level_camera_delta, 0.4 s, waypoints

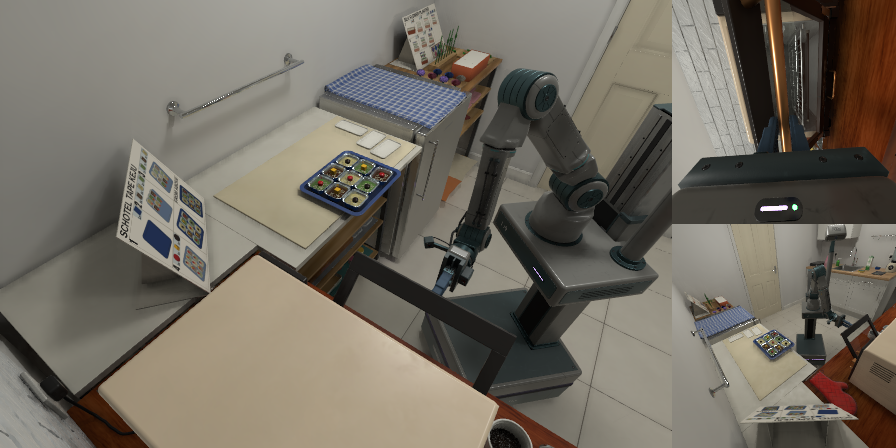R 246 700 506, -59 9 -80, 5 100 7, 16. Base. Camera 872, 2 69 73, 100 -3 0

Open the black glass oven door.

R522591530501499498495 B500500500
